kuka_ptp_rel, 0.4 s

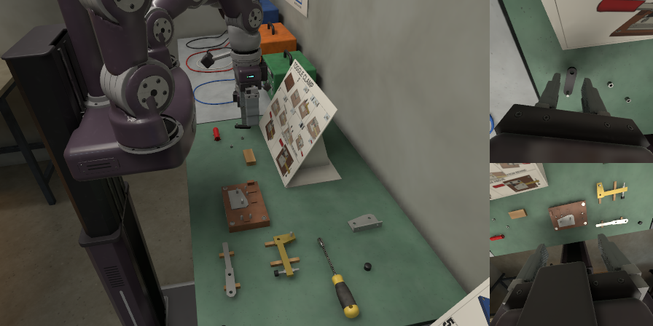R joints -33 0 28 123 0 29 33, 284 -42 341, 0 0 -100, 0 -100 0, 94. L joints 42 65 26 79 0 10 121, 342 445 44, -1 -1 -100, -29 -96 1, 40. Torso joints 928. Base. Camera 169 -817 758, 10 80 -59, 99 -16 -6

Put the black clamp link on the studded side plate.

R: PTP_REL {A1 0.06, A2 0.01, A3 0.00, A4 -0.01, A5 0.02, A6 0.00, A7 -0.08}
L: PTP_REL {A1 0.20, A2 4.16, A3 -0.35, A4 -3.52, A5 0.33, A6 -0.45, A7 -0.90}
